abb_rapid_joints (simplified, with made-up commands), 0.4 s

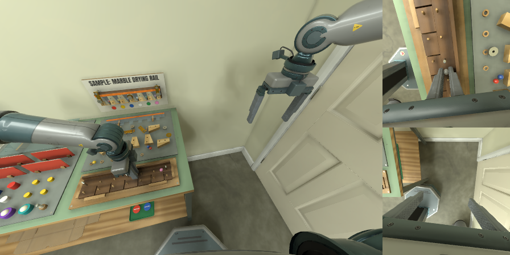R joints -26 135 29 122 -57 66 -133, 474 -322 277, 0 0 -100, 0 -100 0, 128. L joints 95 50 -115 138 -104 74 7, 406 230 35, 0 0 -100, 99 14 0, 15. Torso joints 727. Base. Camera 135 -6 598, 70 -5 -72, -7 -100 0
T_ROB_R: MoveAbsJ [-26.0,134.8,29.0,122.0,-57.1,66.4,-133.5], v10, fine, tool0;
T_ROB_R: g_MoveTo 128.0;
T_ROB_L: MoveAbsJ [94.9,50.2,-115.0,138.1,-104.1,73.8,7.3], v10, fine, tool0;
T_ROB_L: g_MoveTo 14.7;
Set_torso [727.2];
Set_base [0.0,0.0,0.0];

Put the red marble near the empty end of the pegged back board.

T_ROB_R: MoveAbsJ [-26.2,134.8,29.0,122.1,-57.3,66.2,-133.4], v10, fine, tool0;
T_ROB_L: MoveAbsJ [95.5,49.9,-116.1,138.0,-104.2,73.0,7.4], v20, fine, tool0;
T_ROB_L: g_MoveTo 27.7;
Set_torso [728.6];
Set_base [0.1,-0.2,0.0];
